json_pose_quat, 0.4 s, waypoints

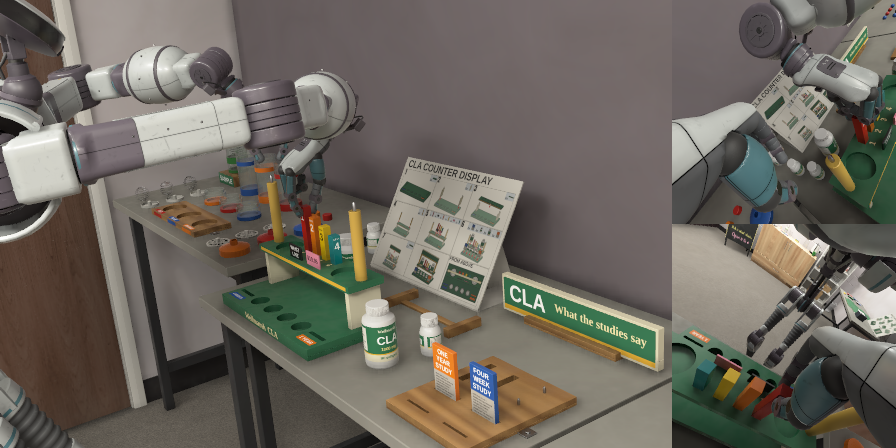R 655 149 234, -2 1 -100, -97 -23 2, 4, tips 23 42 153, 25 76 155, 9 56 78. L 622 331 331, 0 0 -100, -97 25 0, 15, tips 22 -33 153, 23 -83 155, 9 -54 93. Base. Camera 269 -1640 744, 24 93 -29, 96 -28 -10
{"right": {"position": [0.655, 0.149, 0.234], "rotation": [0.002, 0.785, -0.619, -0.012], "gripper": 0.004, "thumb": [0.023, 0.042, 0.153], "index": [0.025, 0.076, 0.155], "middle": [0.009, 0.056, 0.078]}, "left": {"position": [0.622, 0.331, 0.331], "rotation": [0.000, 0.611, -0.792, 0.002], "gripper": 0.015, "thumb": [0.022, -0.033, 0.153], "index": [0.023, -0.083, 0.155], "middle": [0.009, -0.054, 0.093]}, "base": [0.000, 0.000, 0.000]}

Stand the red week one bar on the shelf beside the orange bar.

{"right": {"position": [0.656, 0.148, 0.228], "gripper": 0.000, "thumb": [0.027, 0.064, 0.146], "index": [0.028, 0.054, 0.146]}, "left": {"position": [0.622, 0.331, 0.332], "thumb": [0.021, -0.034, 0.153], "middle": [0.009, -0.055, 0.093]}}
